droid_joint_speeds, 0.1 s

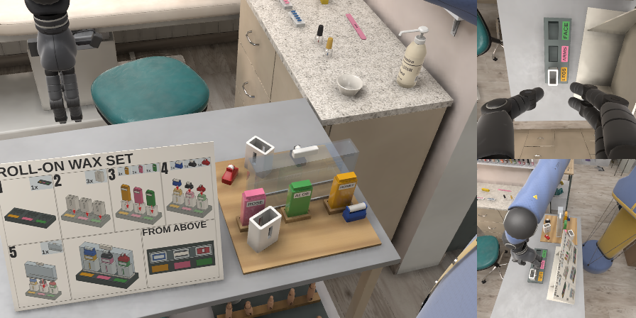R joints 102 -5 -120 51 -72 31 0, 954 125 1128, -3 2 -100, -85 52 4, 46, tips 0 -35 176, 15 34 178, -15 34 178. Torso joints 873. Base. Camera 119 511 1831, 48 -53 -70, -71 -71 5

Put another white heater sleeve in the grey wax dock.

[0.28, 0.54, 0.27, 1.11, 0.09, -0.27, 1.11, 0.67, 0.000, -0.030, 0.000, 0.000, 0.046, -0.002, 0.000, 0.044, 0.001, 0.005, 0.000, 0.000, 0.00]
